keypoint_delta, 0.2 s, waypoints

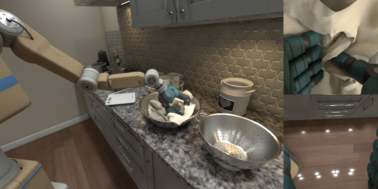R 10 281 -32, 42 89 16, 52 -9 -85, 156, tips 0 -96 181, 43 93 184, 14 93 184, -14 93 184, -43 93 184. L 199 430 640, 62 78 -1, 78 -62 -2, 20, tips 0 19 174, 43 -27 181, 14 -27 181, -14 -27 181, -43 -27 181. Camera 479, -3 44 90, 100 8 0

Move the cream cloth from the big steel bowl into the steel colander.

R499500500501500500501500500 L502499500499503500487508500t500508504i500499502m500499502r500499502l500499502
